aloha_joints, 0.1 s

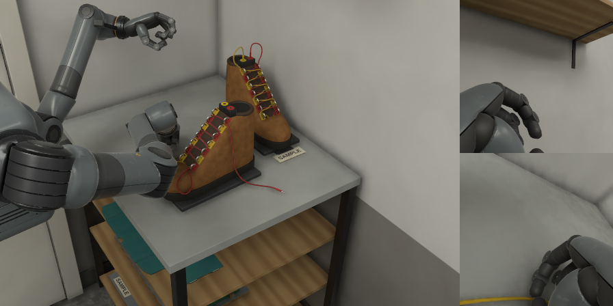R joints 61 0 -75 57 44 -43 30, 581 222 -1, -1 1 -100, 66 75 0, 0, tips 17 38 107, 24 52 109, 6 45 63, -13 42 57. L joints 30 12 31 103 73 -80 -3, 637 247 335, 24 -85 -48, -80 10 -59, 3, tips 18 -32 108, 25 -60 109, 6 -44 75, -13 -40 67. Torso joints 663. Base. Camera -100 -944 951, 51 64 -58, 78 -62 0
[0.526, 0.211, 0.534, 1.799, 1.280, -1.395, -0.054, 0.03, 0.018, -0.032, 0.108, 0.025, -0.060, 0.109, 0.006, -0.044, 0.075, -0.013, -0.040, 0.067, 1.072, 0.003, -1.315, 0.994, 0.761, -0.747, 0.519, 0.00, 0.017, 0.038, 0.107, 0.024, 0.052, 0.109, 0.006, 0.045, 0.063, -0.013, 0.042, 0.057, 0.663, 0.000, 0.000, 0.000]

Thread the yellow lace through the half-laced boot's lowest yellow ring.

[0.527, 0.211, 0.534, 1.798, 1.280, -1.395, -0.054, 0.03, 0.018, -0.032, 0.108, 0.025, -0.060, 0.109, 0.006, -0.044, 0.074, -0.013, -0.041, 0.067, 1.074, 0.015, -1.312, 1.012, 0.769, -0.753, 0.509, 0.00, 0.019, 0.043, 0.105, 0.024, 0.046, 0.105, 0.006, 0.045, 0.063, -0.013, 0.042, 0.057, 0.663, 0.000, 0.000, 0.000]
